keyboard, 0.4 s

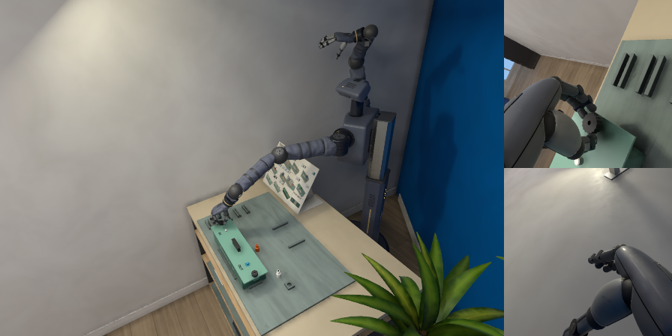R 382 393 1733, -61 73 31, -79 -60 -13, 96, tips 15 -12 123, 21 106 124, 4 106 125, -13 107 122, -28 104 102. L -276 1110 1235, -1 99 -14, 99 -1 -11, 27, tips 7 -26 123, 25 -69 125, 6 -66 125, -10 -43 56, -22 -42 51. Base. Camera 1219, -5 53 84, 100 10 0

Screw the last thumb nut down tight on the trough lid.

L> r1 i8 q33 j2 x1 thumb 1 0 -1
